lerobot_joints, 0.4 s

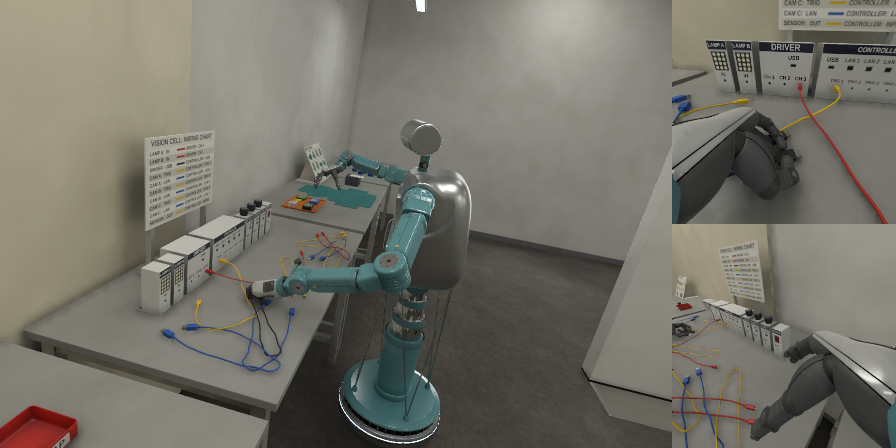R joints 72 68 -53 66 126 -78 -14, 517 -401 232, -23 63 -74, 94 35 0, 96, tips 15 -12 123, 21 106 124, 4 106 125. L joints 12 65 -24 88 81 -19 36, 521 413 5, 29 -60 -74, -90 -44 0, 3, tips 18 -34 106, 20 -61 108, 6 -44 64. Torso joints 298. Base. Camera 100 1561 694, 16 -94 -31, -97 -22 14
{"right_j1.pos": 72.1, "right_j2.pos": 68.1, "right_j3.pos": -52.6, "right_j4.pos": 65.9, "right_j5.pos": 125.7, "right_j6.pos": -77.8, "right_j7.pos": -13.8, "right_grip.pos": 100, "right_thumb_x.pos": 15.1, "right_thumb_y.pos": -12.1, "right_thumb_z.pos": 123.1, "right_index_x.pos": 21.2, "right_index_y.pos": 105.7, "right_index_z.pos": 124.2, "right_middle_x.pos": 4.1, "right_middle_y.pos": 106.4, "right_middle_z.pos": 125.3, "left_j1.pos": 11.8, "left_j2.pos": 64.8, "left_j3.pos": -24.1, "left_j4.pos": 88.3, "left_j5.pos": 80.8, "left_j6.pos": -19.0, "left_j7.pos": 36.2, "left_grip.pos": 4, "left_thumb_x.pos": 17.9, "left_thumb_y.pos": -33.7, "left_thumb_z.pos": 106.2, "left_index_x.pos": 20.2, "left_index_y.pos": -60.8, "left_index_z.pos": 108.1, "left_middle_x.pos": 6.4, "left_middle_y.pos": -43.6, "left_middle_z.pos": 63.8, "t1.pos": 297.6, "forward.pos": 0.0, "left.pos": 0.0, "turn_left.pos": 0.0}

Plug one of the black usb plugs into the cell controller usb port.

{"right_j1.pos": 72.1, "right_j2.pos": 68.1, "right_j3.pos": -52.6, "right_j4.pos": 65.9, "right_j5.pos": 125.7, "right_j6.pos": -77.8, "right_j7.pos": -13.8, "right_grip.pos": 100, "right_thumb_x.pos": 15.0, "right_thumb_y.pos": -12.0, "right_thumb_z.pos": 123.1, "right_index_x.pos": 21.2, "right_index_y.pos": 105.6, "right_index_z.pos": 124.3, "right_middle_x.pos": 4.0, "right_middle_y.pos": 106.3, "right_middle_z.pos": 125.3, "left_j1.pos": 10.5, "left_j2.pos": 69.4, "left_j3.pos": -21.6, "left_j4.pos": 93.4, "left_j5.pos": 77.8, "left_j6.pos": -20.8, "left_j7.pos": 43.8, "left_grip.pos": 0, "left_thumb_x.pos": 19.2, "left_thumb_y.pos": -42.3, "left_thumb_z.pos": 101.6, "left_index_x.pos": 20.2, "left_index_y.pos": -50.7, "left_index_z.pos": 102.9, "left_middle_x.pos": 6.4, "left_middle_y.pos": -45.4, "left_middle_z.pos": 60.9, "t1.pos": 297.7, "forward.pos": 0.2, "left.pos": 0.0, "turn_left.pos": 0.0}
